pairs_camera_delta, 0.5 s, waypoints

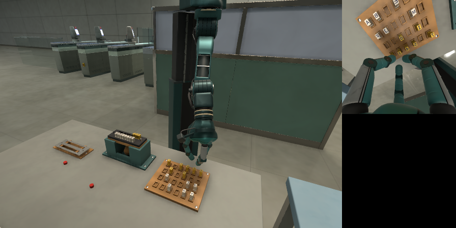R 94 158 601, -7 89 46, -10 -46 88, 19, tips 0 -18 153, 15 9 153, -15 9 153. Base. Camera 486, 2 -90 -43

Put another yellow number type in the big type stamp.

position x=+22 y=+12 z=-6 rotation rx=+0.1 ry=-0.1 rz=+0.2 grip=+1 thumb thumb_x=+0 thumb_y=-1 thumb_z=+0 index index_x=+0 index_y=+0 index_z=+0 middle middle_x=+0 middle_y=+0 middle_z=+0 | base forward=+0 left=+0 turn_left=+0.0
